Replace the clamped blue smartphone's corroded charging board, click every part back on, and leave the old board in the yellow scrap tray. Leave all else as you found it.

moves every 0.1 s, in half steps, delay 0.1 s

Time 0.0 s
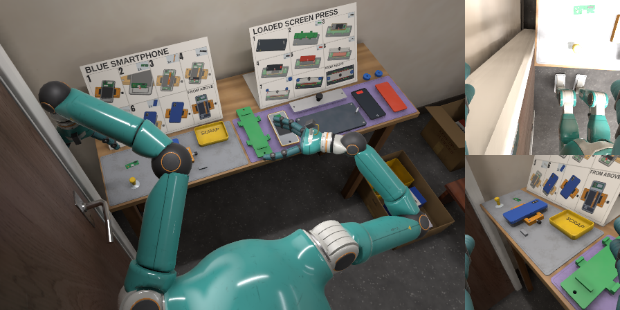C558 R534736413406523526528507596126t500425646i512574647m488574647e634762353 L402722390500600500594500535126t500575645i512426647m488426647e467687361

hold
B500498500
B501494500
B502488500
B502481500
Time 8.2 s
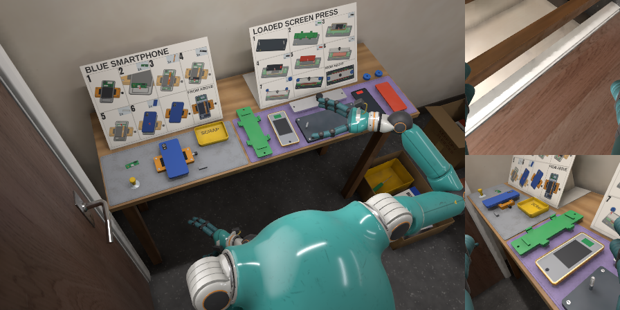C558 R572736432406523526528507596126t500425646i512574647m488574647e672762372 L474824363426560530528568432126t500575645i512426647m488426647e508804273

L516536497488504481500
L510518497
L502506499499500496500
L500500500
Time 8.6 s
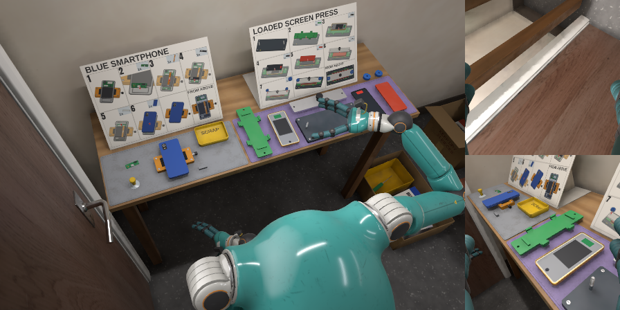C558 R572736432406523526528507596126t500425646i512574647m488574647e672762372 L477830362434570527534559427126t500575645i512426647m488426647e509804274

hold
hold
R499500503
R494498506504500499500
R488494510508502500500
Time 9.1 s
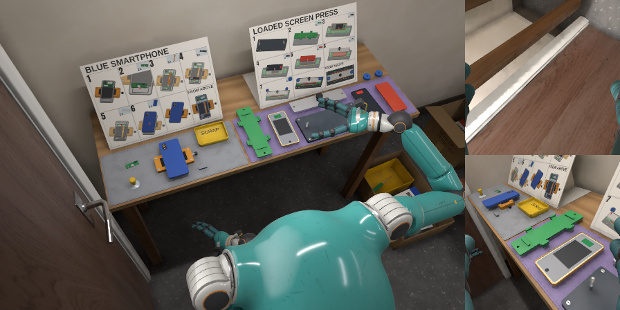C558 R572736433406523526528507596126t500425646i512574647m488574647e672762372 L477830363434571527534559427126t500575645i512426647m488426647e509804274

R484492515514502498500
R477490520518502499500e489498526
R472486525522502497500e487498533
R468480527527502498500e486492536
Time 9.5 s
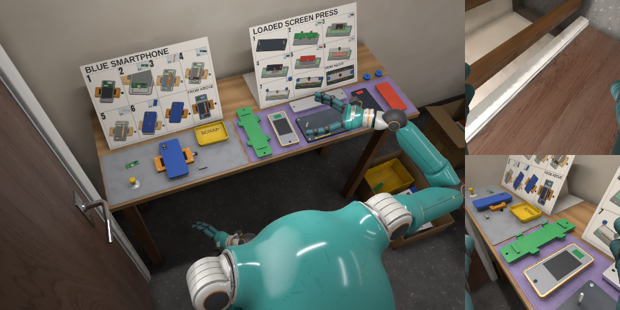C558 R568734436407521530529496595126t500425646i512574647m488574647e671761376 L477830362434571527534559427126t500575645i512426647m488426647e509804274

R463474528530502497500e485484540
R459468529535504498500e484480543
R457464530541504498500e481476546
R454458527545502497500e479472548
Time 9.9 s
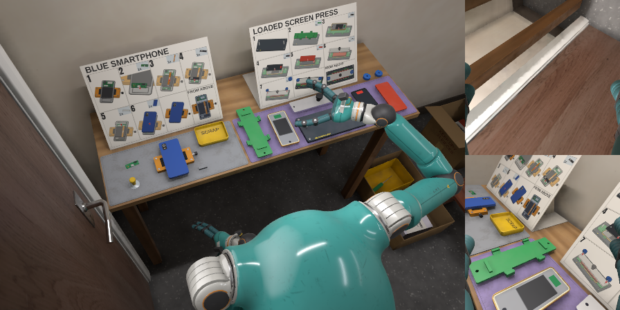C558 R559728443408515536531472591126t500425646i512574647m488574647e668758385 L477830363434571527534559427126t500575645i512426647m488426647e509804274

R450448522551502497500e479466548
R449442518556502497500e479462546
R450438509560500496500e481458541
R452432500563498495500e481452539
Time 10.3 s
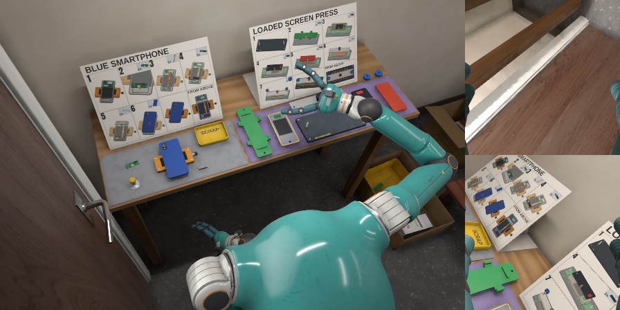C558 R549716448409502541531439573126t500425646i512574647m488574647e664751395 L477830363434571527534559427126t500575645i512426647m488426647e509804274

R453430491568498496500e482448535
R455432483570496495500e482446531
R458434471572494495500e484438524
R462438464573494492500e489440518
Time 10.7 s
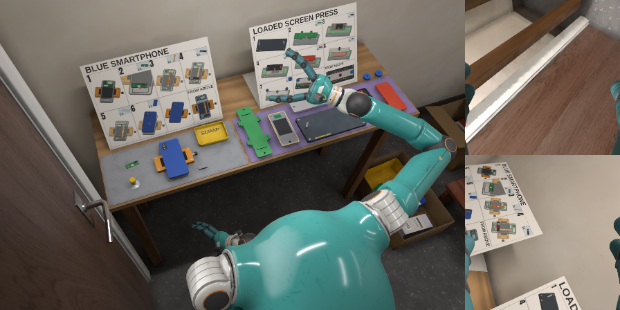C558 R539701445408486536527410533126t500425646i512574647m488574647e659739403 L477830363434570527534559427126t500575645i512426647m488426647e509804274

R466446456575492492500e493436511
R473456454574490490500
R480466450576490487500
R487478450573490486500
